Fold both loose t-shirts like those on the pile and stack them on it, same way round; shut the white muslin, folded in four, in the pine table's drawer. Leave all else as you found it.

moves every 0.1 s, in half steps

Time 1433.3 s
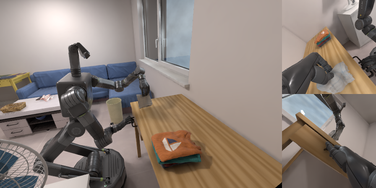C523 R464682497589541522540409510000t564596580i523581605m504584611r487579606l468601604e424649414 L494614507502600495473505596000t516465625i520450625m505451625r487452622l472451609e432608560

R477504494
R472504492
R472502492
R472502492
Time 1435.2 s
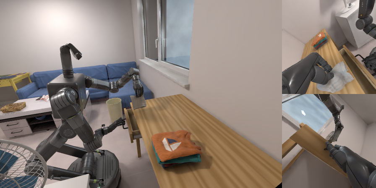C523 R441682491588542522541409511000t564596580i523582606m504584611r487580606l468602603e407651409 L478614503501600495473505596000t516465625i520450625m505451625r487452622l472451609e418608557

B441500500
B444500500
Ri500499499r500499500 B450500500
B460500500
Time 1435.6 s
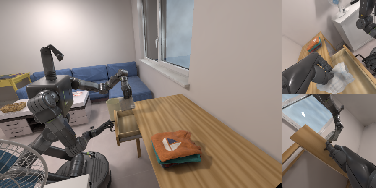C523 R417682486588542522540409511000t564596580i523581606m504584611r487580606l469602603e383651403 L454613497502600495473505596000t516465625i520450625m505451625r487452622l472451609e394608551

B471500500
B486500500
hold
Rr500499499
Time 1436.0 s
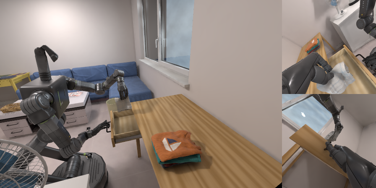C523 R412682484588541522540409510000t564596580i523581605m504584611r487579606l469602603e375651402 L449614496502600495473505596000t516465625i520450625m505451625r487452622l472451609e386608549

hold
hold
R500502498
hold
